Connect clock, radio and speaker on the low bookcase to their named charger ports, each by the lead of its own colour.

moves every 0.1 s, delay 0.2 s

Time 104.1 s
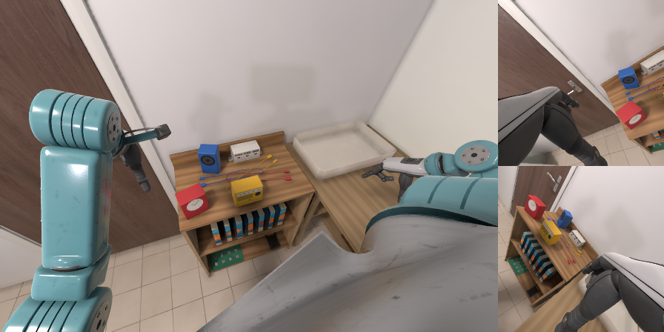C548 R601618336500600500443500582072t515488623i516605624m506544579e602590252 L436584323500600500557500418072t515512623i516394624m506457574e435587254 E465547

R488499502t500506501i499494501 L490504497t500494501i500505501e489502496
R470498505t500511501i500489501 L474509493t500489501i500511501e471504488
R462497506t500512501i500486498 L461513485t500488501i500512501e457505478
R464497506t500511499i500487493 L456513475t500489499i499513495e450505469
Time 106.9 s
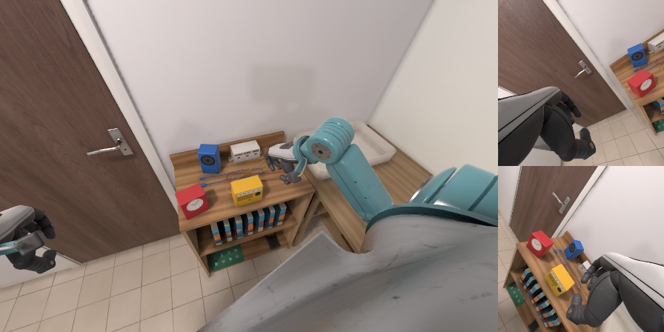C548 R518608339500600500443500582014t517526606i517567608m506543574e580604289 L412588281500600500557500418014t517474606i517433608m506457574e389582214 E465547

R471493493
R472493493
R472492493
R472492492
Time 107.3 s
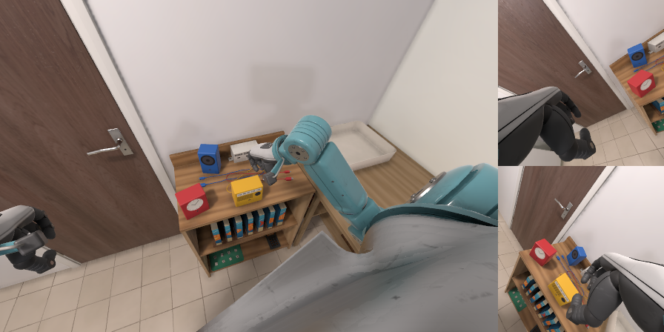C548 R506605336500600500443500582014t517526606i517567608m506543574e569605296 L412588281500600500557500418014t517474606i517433608m506457574e389582214 E465547

R472493492
R472493493
R468491492
R461490490e472486526
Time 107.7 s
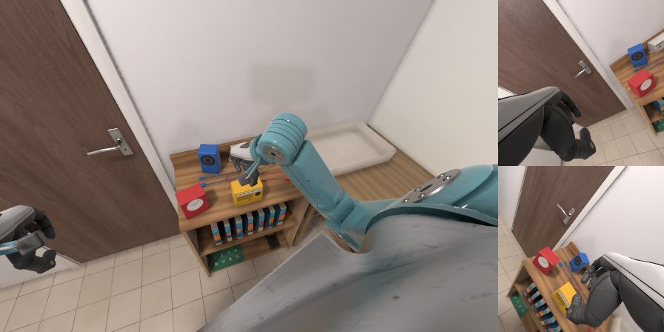C548 R493602333500600500443500582014t517526606i517567608m506543574e556605302 L412588281500600500557500418014t517474606i517433608m506457574e389582214 E465547

R469492492e485482529
R487497497e496489516
hold
hold
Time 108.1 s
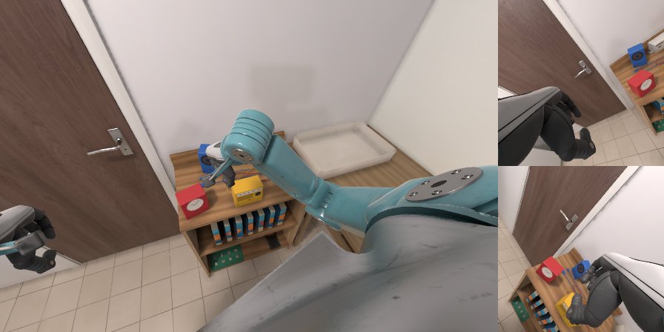C548 R482598330501600500443500582014t517526606i517567608m506543574e548600311 L412588281500600500557500418014t517474606i517433608m506457574e390582214 E465547

hold
B503497497
R500500500 B510491490
B519481481
